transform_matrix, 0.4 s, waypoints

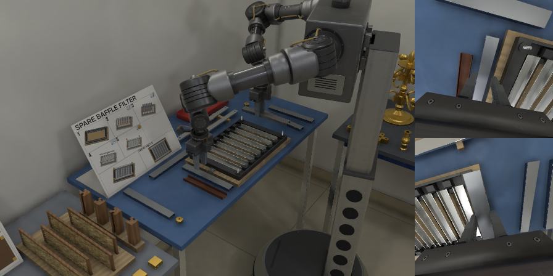R 342 -147 952, -3 1 -100, -31 -95 0, 29. L 468 257 909, 0 0 -100, -30 -96 0, 33. Base. Camera -80 1573 1949, 31 -78 -54, -93 -36 -1
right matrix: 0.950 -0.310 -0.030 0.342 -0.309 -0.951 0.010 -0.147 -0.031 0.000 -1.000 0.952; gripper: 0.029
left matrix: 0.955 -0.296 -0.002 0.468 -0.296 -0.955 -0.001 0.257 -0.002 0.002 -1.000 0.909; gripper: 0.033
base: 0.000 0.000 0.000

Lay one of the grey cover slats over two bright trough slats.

right matrix: 0.952 -0.306 -0.027 0.367 -0.306 -0.952 0.015 -0.077 -0.030 -0.006 -1.000 0.923; gripper: 0.000
left matrix: 0.957 -0.290 -0.002 0.468 -0.290 -0.957 0.000 0.257 -0.002 0.001 -1.000 0.894
